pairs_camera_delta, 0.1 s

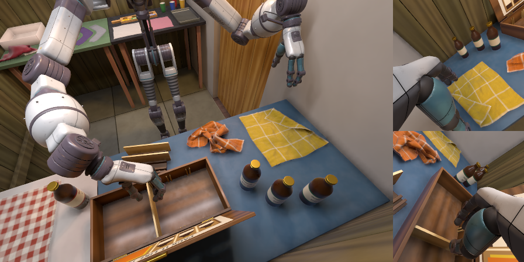R -161 208 588, 12 82 56, 98 -17 4, 34, tips 22 31 153, 30 85 155, 6 85 154. L 369 -248 767, 6 61 79, -23 -76 61, 119, tips 21 13 152, 30 -130 154, 6 -130 154. Base. Camera 717, -6 -61 -79

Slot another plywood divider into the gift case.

R: position x=-4 y=-15 z=+12 rotation rx=+0.7 ry=+5.8 rz=+6.8 grip=-1 thumb thumb_x=+0 thumb_y=+1 thumb_z=+0 index index_x=+0 index_y=-1 index_z=+0 middle middle_x=+0 middle_y=+1 middle_z=+0 | L: position x=+1 y=+0 z=+0 rotation rx=+0.1 ry=+0.0 rz=+0.0
